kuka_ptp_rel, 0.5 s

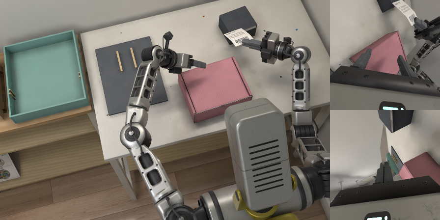R joints 41 12 11 82 -116 75 54, 635 -207 146, 68 70 -23, -29 -2 -96, 0. L joints 90 15 -80 47 -58 73 -8, 604 4 142, 3 -71 -70, -59 -58 56, 73. Torso joints 276. Base. Camera -169 256 1446, 43 -7 -90, -28 -96 -6

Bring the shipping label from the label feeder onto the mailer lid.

R: PTP_REL {A1 -11.53, A2 -7.10, A3 -5.25, A4 25.40, A5 -12.04, A6 1.65, A7 16.77}
R: GRIP(0.0)
L: PTP_REL {A1 2.00, A2 3.47, A3 -1.42, A4 13.42, A5 -7.66, A6 -5.33, A7 -10.61}
L: GRIP(13.5)
